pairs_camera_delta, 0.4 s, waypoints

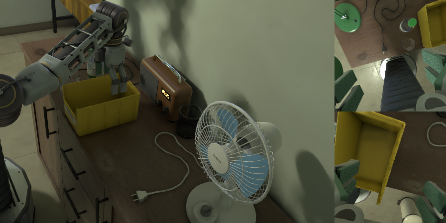R -186 -96 1213, -12 78 62, 53 58 -62, 110. L -369 -471 1288, -13 77 62, 53 58 -62, 112. Camera 904, 12 -77 -62

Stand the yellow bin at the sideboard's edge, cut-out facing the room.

R: position x=+3 y=-20 z=-17 rotation rx=+0.0 ry=-0.3 rz=+0.4 grip=+2 | L: position x=+0 y=+0 z=+0 rotation rx=+0.0 ry=+0.0 rz=-0.1
